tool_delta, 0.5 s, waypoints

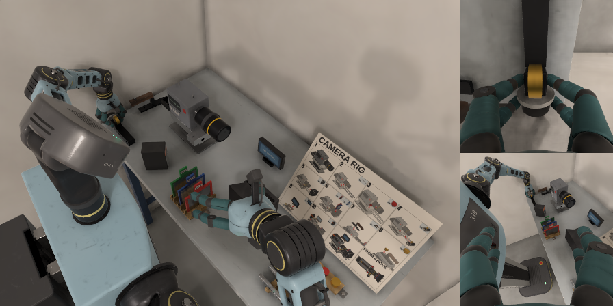R -4 619 378, -45 54 71, 89 22 40, 112, tips 19 -66 131, 19 66 131, -19 66 131, -19 -66 131. L -472 1069 1023, -1 100 0, -76 -1 -65, 23, tips 19 18 130, 19 -21 131, -19 -28 131, -19 27 130. Base. Camera 1113, 0 78 62, 100 0 0

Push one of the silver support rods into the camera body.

R500500500500500500500 L505479400506495528485t500471485i500541474m500544477r500457477
